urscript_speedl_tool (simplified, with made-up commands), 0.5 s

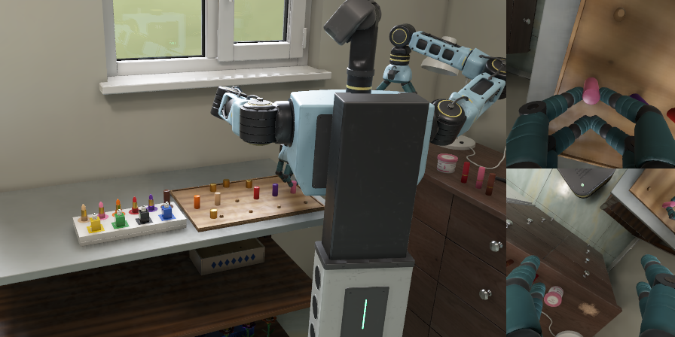R 461 431 1686, 0 100 0, -88 0 48, 112, tips 19 -66 131, 19 66 131, -19 66 131, -19 -66 131. L 150 725 1747, 0 100 0, -71 0 -70, 12, tips 18 15 130, 19 -13 130, -19 -5 126, -19 5 127. Base. Camera 1552, 1 36 93, 100 -3 0

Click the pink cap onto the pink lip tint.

right: speedl(in_tool([0.000, 0.000, 0.000, 0.00, 0.00, 0.00]), a=5)
right: rq_move(0)
right: set_thumb([0.000, 0.000, 0.000])
right: set_index([0.000, 0.000, 0.000])
right: set_middle([0.000, 0.000, 0.000])
right: set_ring([0.000, 0.000, 0.000])
left: speedl(in_tool([-0.022, 0.061, -0.159, 0.00, 0.00, 0.00]), a=5)
left: rq_move(255)
left: set_thumb([0.000, 0.000, 0.000])
left: set_index([0.000, 0.000, 0.000])
left: set_middle([0.000, 0.000, 0.000])
left: set_ring([0.000, 0.000, 0.000])
set_base([0.000, 0.000, 0.000])
